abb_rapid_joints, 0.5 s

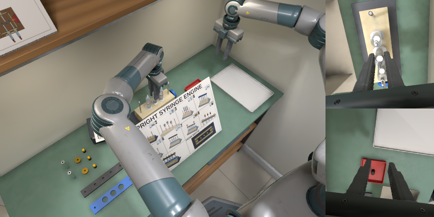R joints 108 38 -110 74 -74 86 -68, 719 -325 219, 0 1 -100, -98 -18 0, 38. L joints 99 12 -107 69 -76 79 -25, 720 51 135, 0 0 -100, 98 19 0, 21. Torso joints 681. Base. Camera 138 333 977, 49 -27 -83, -49 -87 0
T_ROB_R: MoveAbsJ [108.2,38.1,-109.9,73.7,-74.0,85.7,-68.0], vmax, fine, tool0;
T_ROB_R: g_MoveTo 38.4;
T_ROB_L: MoveAbsJ [99.1,12.4,-107.4,68.9,-76.3,78.9,-25.5], vmax, fine, tool0;
T_ROB_L: g_MoveTo 20.6;
Set_torso [680.5];
Set_base [0.0,0.0,0.0];

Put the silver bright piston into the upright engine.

T_ROB_R: MoveAbsJ [108.2,38.1,-109.9,73.7,-73.9,85.7,-68.1], vmax, fine, tool0;
T_ROB_L: MoveAbsJ [98.5,12.3,-107.5,68.9,-76.8,78.3,-25.4], vmax, fine, tool0;
T_ROB_L: g_MoveTo 12.7;
Set_base [0.1,-0.1,0.0];
